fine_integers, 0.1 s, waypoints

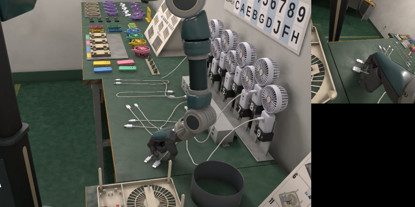R 21 -473 811, -7 4 -100, 47 88 0, 6, tips 17 32 107, 18 62 108, 6 43 74, -10 40 66, -21 39 59. Base. Camera -738 -602 1470, 85 17 -51, 22 -97 4
2146,-47297,81122,-7506,-29761,-288,574,1712,3205,10652,1788,6232,10762,612,4326,7396,-997,4003,6578,-2127,3918,5934,0,0,0

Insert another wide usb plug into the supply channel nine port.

2004,-47076,80872,-8186,-29588,-328,538,1713,3183,10663,1774,6247,10767,622,4329,7403,-1045,4096,6527,-2174,3982,5871,9,-5,1
